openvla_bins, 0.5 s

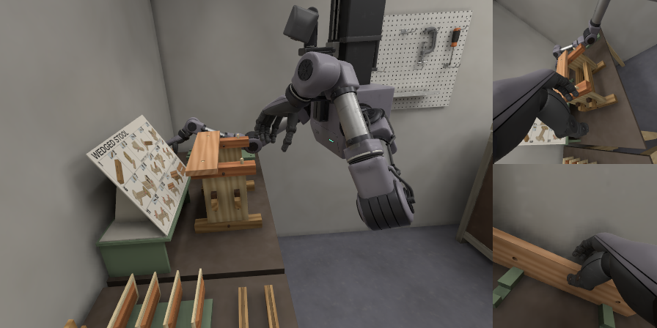R -399 -20 1346, -12 98 15, -99 -11 -5, 44, tips 15 37 124, 25 96 126, 5 96 125, -15 96 122, -40 102 103. L 87 -60 725, -19 93 33, 42 37 -83, 57, tips 15 -11 124, 24 -82 126, 5 -82 126, -14 -83 121, -36 -83 109. Base. Camera 1416, -5 -91 -40

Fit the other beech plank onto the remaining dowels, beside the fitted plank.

129 150 138 128 128 128 116 128 128 128 128 128 128 128 128 128 128 128 128 128 128 128 128 128 128 128 128 128 151 128 128 128 128 128 128 128 128 128 128 128 128 128 128 128 128 128 128
